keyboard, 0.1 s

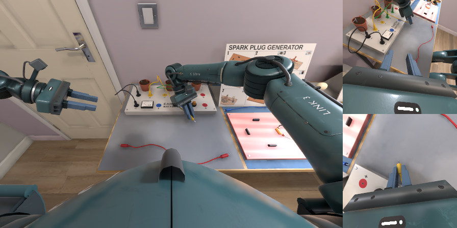R 91 407 347, 37 81 -45, -80 4 -60, 10. L -279 280 297, 80 55 24, 29 1 -96, 36. Base. Head 0 49. Camera 440, 0 75 66, 100 0 0

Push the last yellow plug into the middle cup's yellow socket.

R> a6 r12 w8 i4 e2 j1 x10
